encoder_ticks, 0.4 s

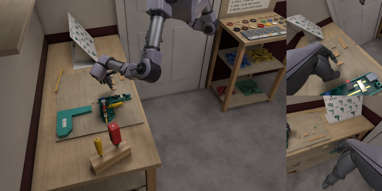R joints -29 1 136 -157 91 -165, 222 -64 1049, -37 43 -82, 92 6 -39, 96, tips 15 -12 123, 26 105 124, 5 106 125, -16 106 122, -40 102 103. L joints -25 47 110 75 -56 -38, 302 357 946, -17 -16 -97, -72 70 2, 13, tips 15 -27 124, 22 -67 125, 5 -43 74, -11 -40 66, -27 -37 59. Torso joints 730. Base. Camera -431 1170 1846, 39 -62 -68, -87 -50 -4
1719,2061,3599,264,3081,168,96,15,-12,123,26,105,124,5,106,125,-16,106,122,-40,102,103,1769,2577,3298,2902,1407,1618,13,15,-27,124,22,-67,125,5,-43,74,-11,-40,66,-27,-37,59,730,0,0,2048

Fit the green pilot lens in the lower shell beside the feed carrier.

1720,2062,3599,266,3081,169,96,15,-12,123,26,105,124,5,106,125,-16,106,122,-40,102,103,2086,2315,3128,2736,1011,1342,12,15,-29,124,22,-66,126,5,-43,75,-11,-39,66,-27,-38,59,730,0,0,2048
